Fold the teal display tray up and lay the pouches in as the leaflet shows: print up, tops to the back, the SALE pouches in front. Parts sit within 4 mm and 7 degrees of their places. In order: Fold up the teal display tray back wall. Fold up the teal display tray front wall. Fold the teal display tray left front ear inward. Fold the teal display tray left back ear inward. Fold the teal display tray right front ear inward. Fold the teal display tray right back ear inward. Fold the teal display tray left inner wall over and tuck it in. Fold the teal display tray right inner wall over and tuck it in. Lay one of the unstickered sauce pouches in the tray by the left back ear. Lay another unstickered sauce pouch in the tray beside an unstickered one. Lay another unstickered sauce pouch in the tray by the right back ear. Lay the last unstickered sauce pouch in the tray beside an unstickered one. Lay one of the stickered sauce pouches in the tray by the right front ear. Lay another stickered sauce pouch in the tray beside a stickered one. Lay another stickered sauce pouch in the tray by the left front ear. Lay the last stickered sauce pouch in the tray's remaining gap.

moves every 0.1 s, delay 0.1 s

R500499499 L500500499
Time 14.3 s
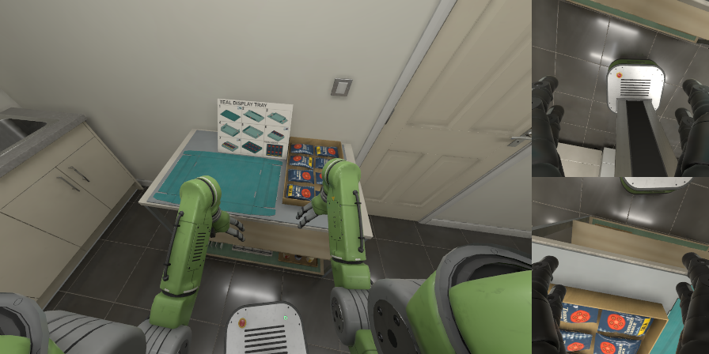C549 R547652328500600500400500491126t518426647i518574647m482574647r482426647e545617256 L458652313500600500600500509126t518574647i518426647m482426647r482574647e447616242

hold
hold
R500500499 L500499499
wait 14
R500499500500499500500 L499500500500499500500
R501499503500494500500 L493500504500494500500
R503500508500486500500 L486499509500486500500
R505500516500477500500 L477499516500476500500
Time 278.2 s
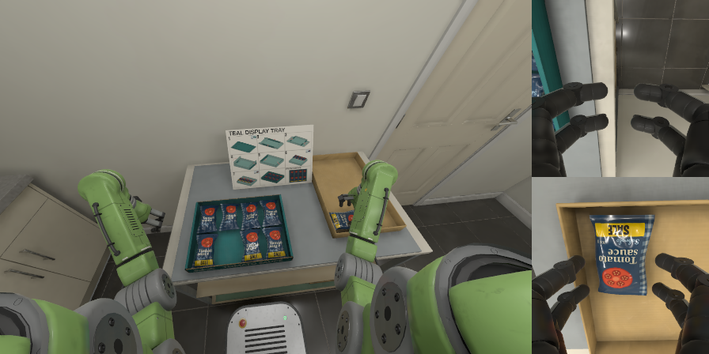C549 R586668343500600500489500599075t519455647i518545646m482545646r482455646e557633277 L390657323500600500400500491024t519520631i518480631m482480631r482519630e430622264

R504514501500502500500e501505501
R503520501
R502523500500501499500
R501522499
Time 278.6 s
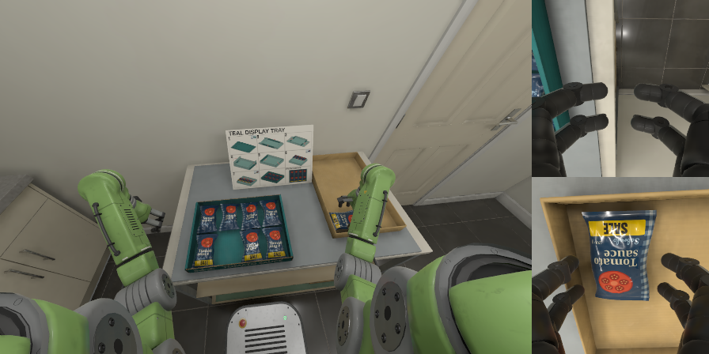C549 R587674344500600500491500600087t519449647i518551646m482551646r482449646e558635277 L390657323500600500400500491024t519520631i518480631m482480631r482519630e430622264

R500518499
R500513498
R500506498r500498500
hold
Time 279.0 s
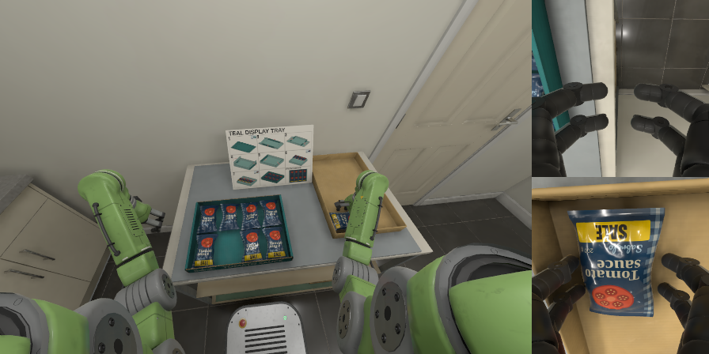C550 R587682344501600499491501600087t519449647i518552646m482552646r482450646e557639275 L390657323500600500400500491024t519520631i518480631m482480631r482519630e430622264

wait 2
Rt500503500i500497500m500497500r500502500
Rt500509500i500491500m500491500r500508500
Rt500512500i500488500m500488500r500512500
Ri500488500m500488500r500512500
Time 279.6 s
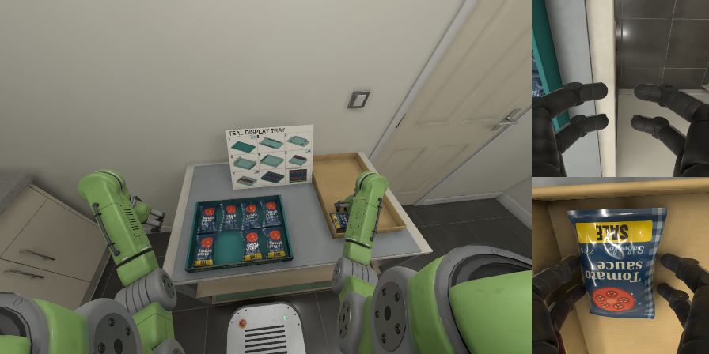C549 R587683343501600500491501600082t519451647i518549646m482549646r482452646e557639275 L390657323500600500400500491024t519520631i518480631m482480631r482519630e430622264

Rt500507500i500488500m500488500r500512500
Rt500506500i500489500m500488500r500511500
Rt500508500i500495500m500490500r500500499
Rt500502499m500496499r500504499
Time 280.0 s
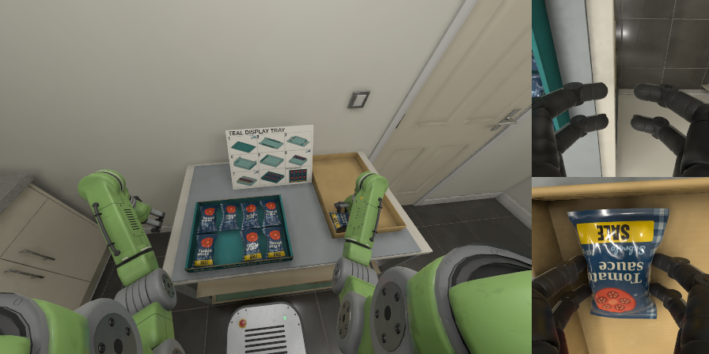C549 R587683344501600500491500600067t519458647i518541647m482541647r482459647e557639275 L390657323500600500400500491024t519520631i518480631m482480631r482519630e430622264

R500500499t500508498i500487498m500488498r500513498
Rt500514497i500479496m500480496r500523496
Rt500516498i500477496m500478496r500524496
Rt500516498i500478496m500479496r500523496
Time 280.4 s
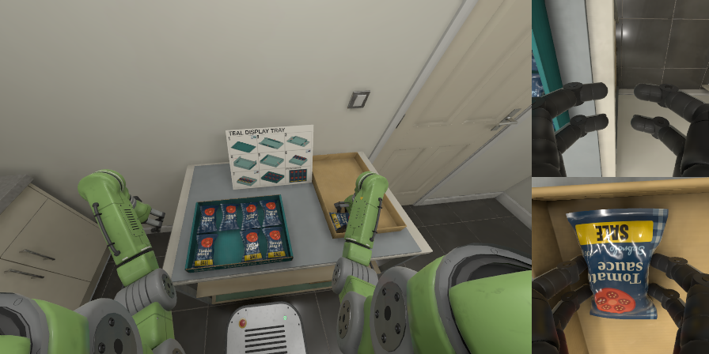C549 R587682344501600500491500600060t519461646i518537646m482537646r482462646e557639275 L390657323500600500400500491024t519520631i518480631m482480631r482519630e430622264

Rt500516498i500480496m500481496r500519497
R500498499t500514497i500483496m500483496r500517496
R500492499t500510499i500489498m500488498r500511498
R500480499t500506499i500492499m500492499r500507499
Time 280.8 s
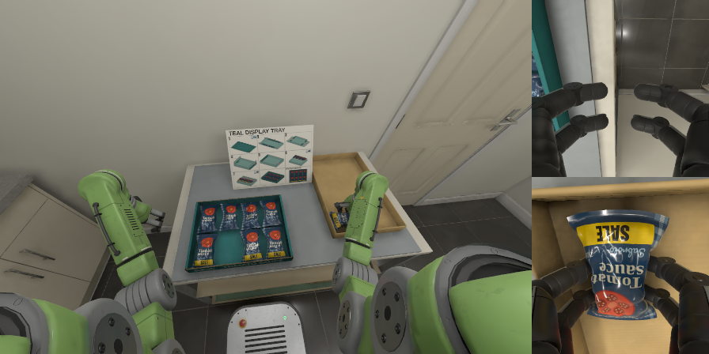C549 R587682344501600500491500600038t519471645i518525645m482526645r482475645e557639276 L390657323500600500400500491024t519520631i518480631m482480631r482519630e430622264

R498468498500499500500t500504500i500495500m500495500r500504500
R486465496500495500500t500503500i500496500m500496500r500503500
R471469494500490501500t500503500i500496500m500497500r500503500
R454478494500484501500t500503499i500497499m500497499r500503499
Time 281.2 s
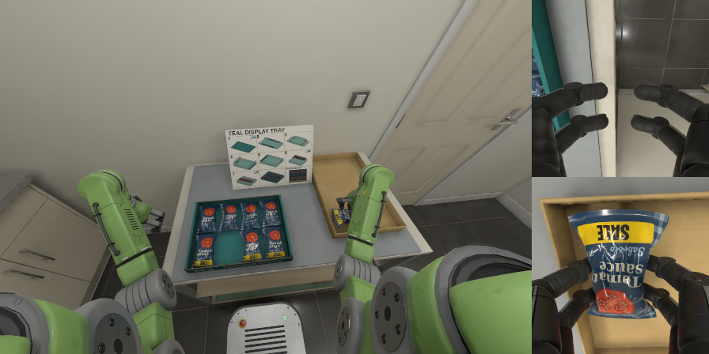C550 R585671343501600500489500599041t519470647i518527647m482527646r482473646e556635276 L390657323500600500400500491024t519520631i518480631m482480631r482519630e430622264

R442488496499479500500t500503499i500497499m500497499r500503499
R436495500499476500500r500503499
R434499504500476501500i500496499m500496499
R433500503500477501500r500503499
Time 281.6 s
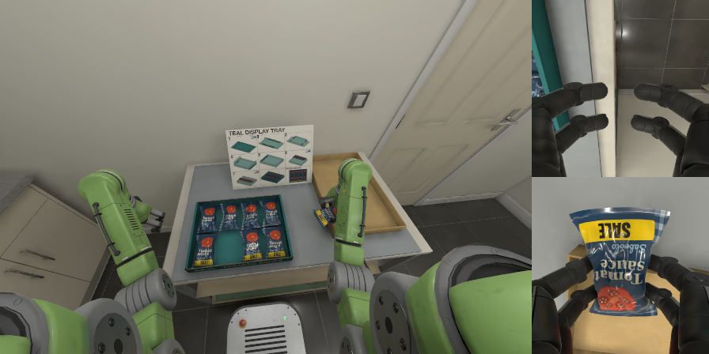C549 R563665342501600500461500592046t519468647i518530647m482530647r482471647e549631272 L390657323500600500400500491024t519520631i518480631m482480631r482519630e430622264

R433500500499478501500t500503500r500503500
R434499495500478501500m500496500
R435499490500479501500i500496500
R435499484500479501500i500496499
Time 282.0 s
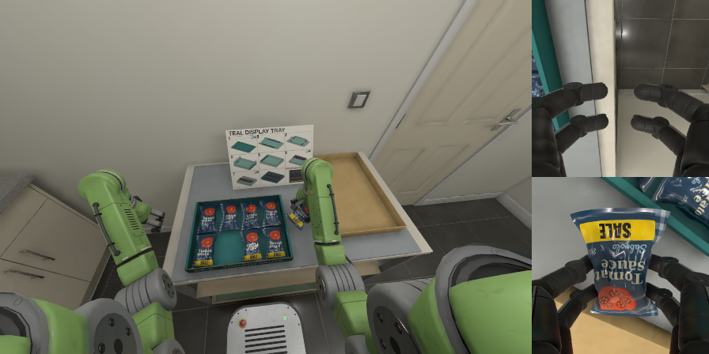C550 R534665342501600500433501574047t519467647i518530647m482531647r482469647e542631271 L390657323500600500400500491024t519520631i518480631m482480631r482519630e430622264

R436499480500479501500
R438499476500479501500m500495499
R440499472500479501500
R442499468499478502500
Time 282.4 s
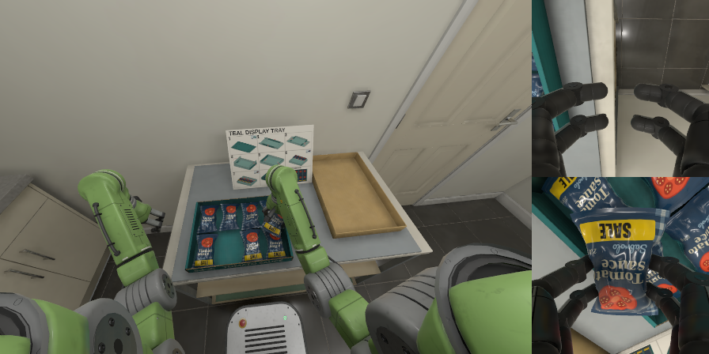C549 R507666335502600500414501550047t519467647i518531647m482532647r482469647e536631269 L390657323500600500400500491024t519520631i518480631m482480631r482519630e430622264

R444500465499477502500
R444500467500477501500
R444502471500477501500
R448507477499479501500 L501499499
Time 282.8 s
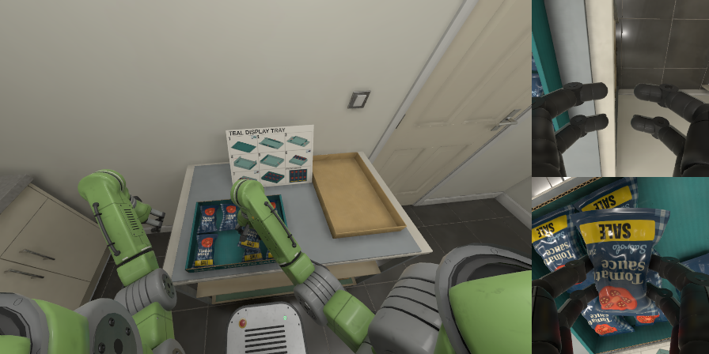C549 R482666322501600501402501520047t519467647i518531647m482532647r482469647e529631267 L390657323500600500400500491024t519520631i518480631m482480631r482519630e430622264

R455512483499482501500
R465511489500487502500
R477508494500492502500
R490503497500496501500
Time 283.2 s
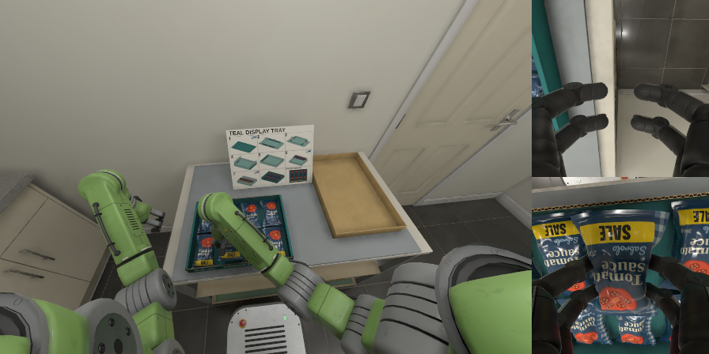C549 R463670314501600500400501494047t519467647i518531647m482532647r482469647e520633269 L390657323500600500400500491024t519520631i518480631m482480631r482519630e431622264

R498500498
hold
R501499499500500501500
hold
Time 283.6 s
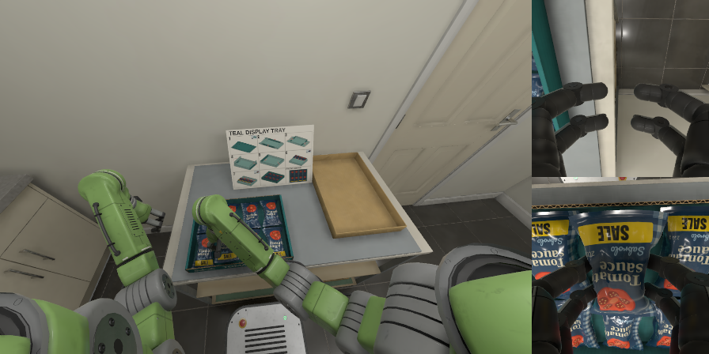C549 R460672314501600500400501490047t519467647i518531647m482532647r482469647e518633269 L390657323500600500400500491024t519520631i518480631m482480631r482519630e431622264

hold
R502505500
R502512499
R502518498
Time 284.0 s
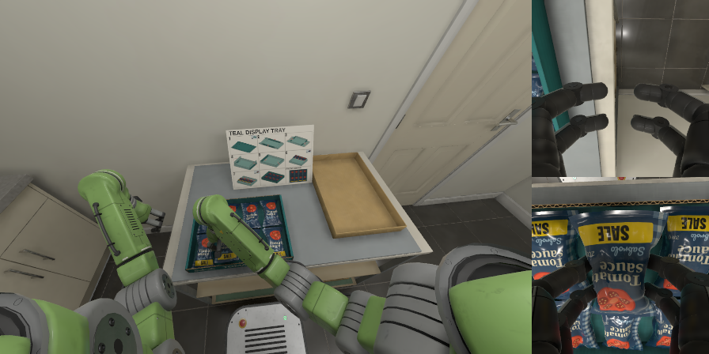C549 R460673314500600500401500490047t519467647i518531647m482532647r482469647e518634269 L390657323500600500400500491024t519520631i518480631m482480631r482519630e431622264

R502520498500499501500
R502517499
R501510500
R501503499
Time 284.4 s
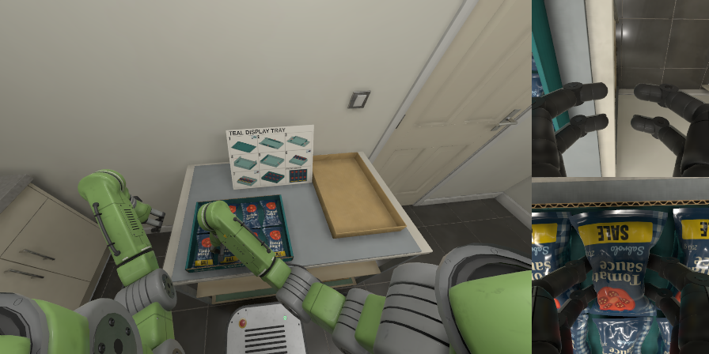C549 R460681313500600499401500489047t519467647i518531647m482532647r482469647e520637268 L390657323500600500400500491024t519520631i518480631m482480631r482519630e431622264

hold
hold
hold
R501501499t500502499i500498499m500497499r500502499 Lt500505500i500495500m500495500r500506501
Rt500497500i500504500m500503500r500496500 Lt500511500i500489500m500489500r500511501
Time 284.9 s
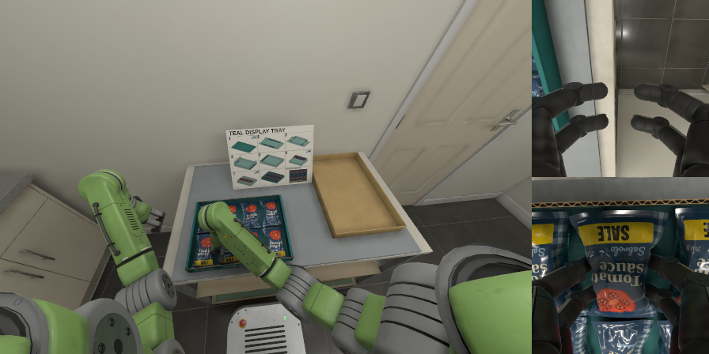C549 R460682314500600500401500489047t519467647i518531647m482532647r482469647e520638268 L390657323500600500400500491024t519520631i518480631m482480631r482519630e430622264

Rt500491500i500511500m500510500r500489500 Lt500514504i500484505m500484505r500516506
Rt500490500i500512500m500512500r500487500 Lt500514510i500484512m500484512r500516512
Rt500491499i500511500m500510499r500489500 Lt500518515i500483514m500483514r500518514
Rt500495499i500506500m500508499r500492499 Lt500518512i500482511m500482511r500519511
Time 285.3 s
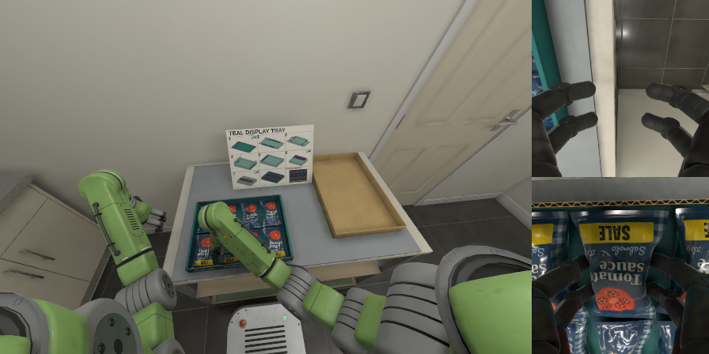C549 R460682314500600500401500489064t519459647i518539647m482540647r482461647e520638268 L390657323500600500400500491052t519534635i518465636m482465636r482534636e430622264

Rt500499500i500502500m500503500r500498500 Lt500519506i500481505m500482505r500519505
Rm500499500 Lt500517502i500481502m500482502r500518502
Rm500498500 Lt500518499i500482500m500482500r500518500
Rr500501500 Lt500516500i500483500m500483500r500517500
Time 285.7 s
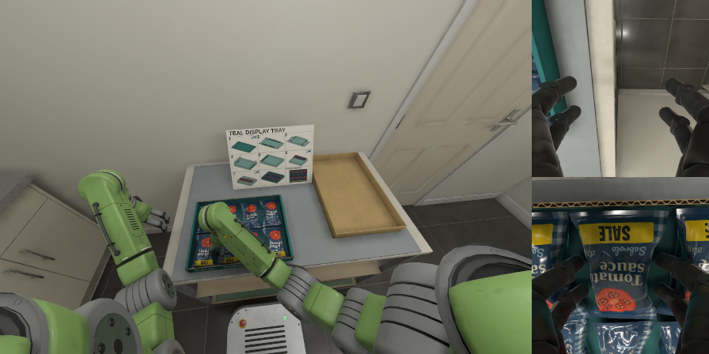C549 R460682313500600500401500489074t519455647i518545647m482546647r482454647e520638268 L390657323500600500400500491098t519557647i518443647m482443647r482557647e431622264

Lt500512500
Lt500506500i500495500
Lt500503499
Lt500500499
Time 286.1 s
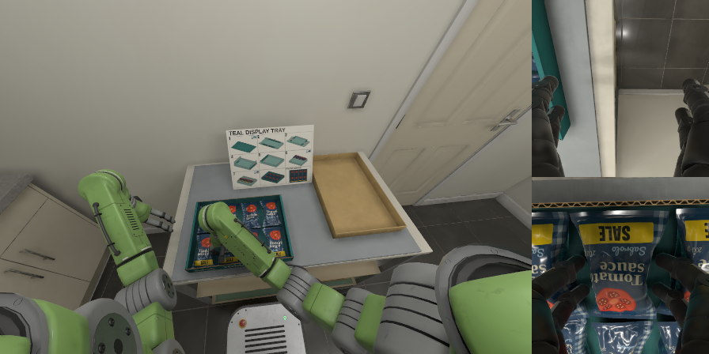C549 R460682313500600500401500489073t519455647i518545647m482545647r482455647e520638268 L390657323500600500400500491126t519574647i518426647m482426647r482575647e431622264

hold
hold
R501492499
R501480499
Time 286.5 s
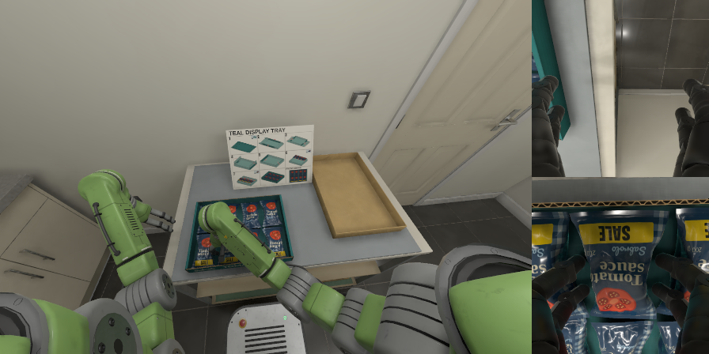C549 R460682313500600500401500489073t519455647i518545647m482545647r482455647e520638268 L390657323500600500400500491126t519574646i518426647m482426647r482574647e431622264

R501468499
R499458499
R495453497
R489452493
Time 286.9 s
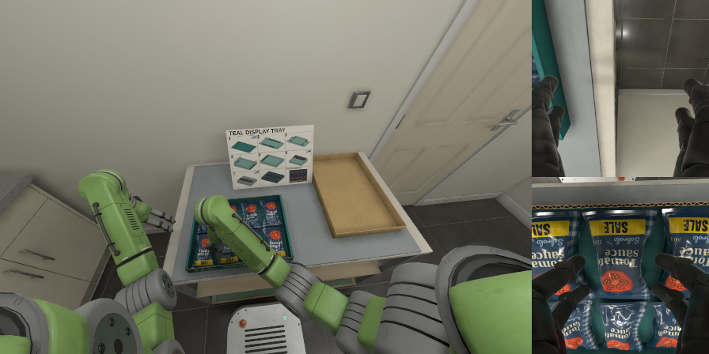C549 R460670313499600500401499489073t519456647i518545647m482545647r482455647e518633269 L390657323500600500400500491126t519574646i518426647m482426647r482574647e431622264

R486458491
R488469492
R493482495
R498492497
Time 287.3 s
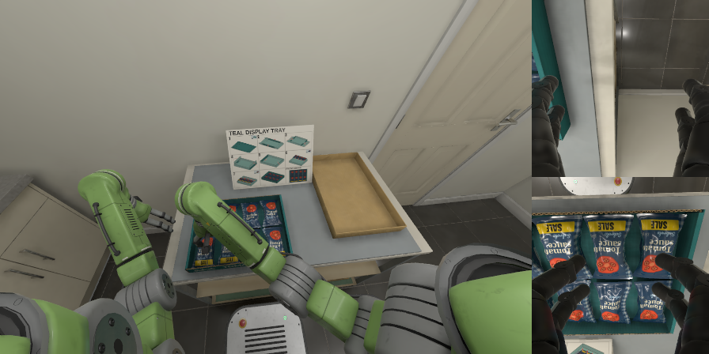C549 R455653311500600500401500489073t519456647i518545647m482545647r482455647e514618270 L390657323500600500400500491126t519574646i518426647m482426647r482574647e431622264

R500498499
hold
hold
hold
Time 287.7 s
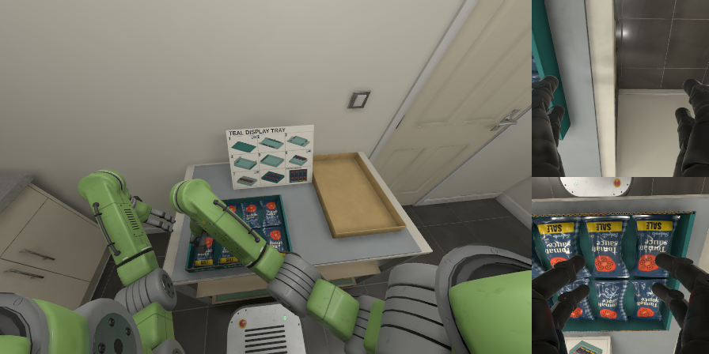C549 R454651310500600500401500489073t519456647i518545647m482545647r482455647e513616270 L390657323500600500400500491126t519574646i518426647m482426647r482574647e431622264

hold
L502498498
hold
hold
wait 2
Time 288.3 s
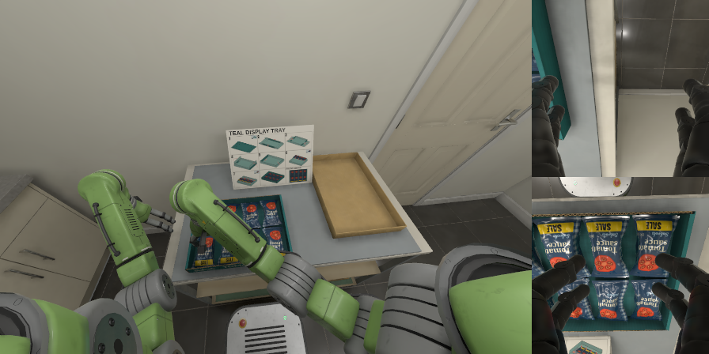C549 R454651310500600500401500489073t519456647i518545647m482545647r482455647e513616270 L390657323500600500400500491126t519574646i518426647m482426647r482574647e431622264

hold
hold
hold
hold
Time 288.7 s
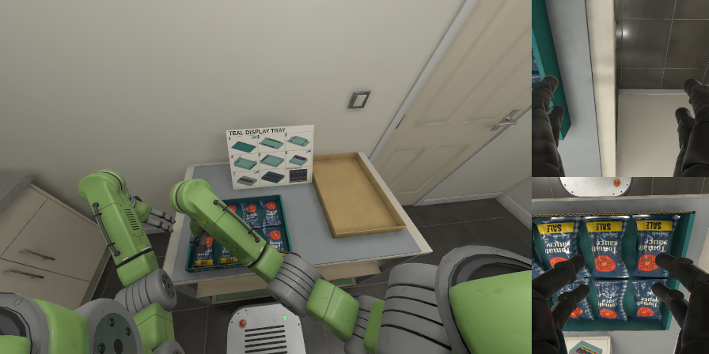C549 R454651310500600500401500489073t519456647i518545647m482545647r482455647e514616270 L390657323500600500400500491126t519574646i518426647m482426647r482574647e431622264

hold
hold
hold
hold
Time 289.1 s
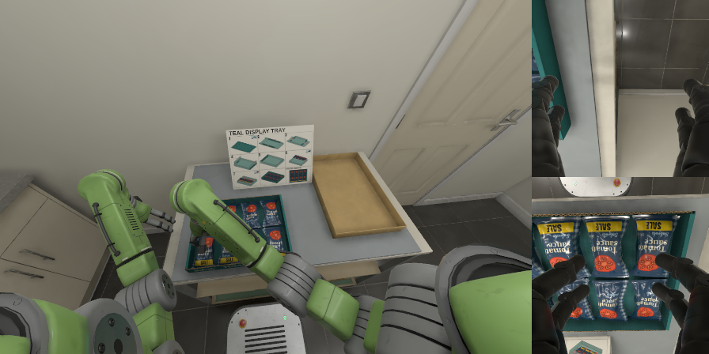C549 R454651310500600500401500489073t519456647i518545647m482545647r482455647e514616270 L390657323500600500400500491126t519574646i518426647m482426647r482574647e431622264

done
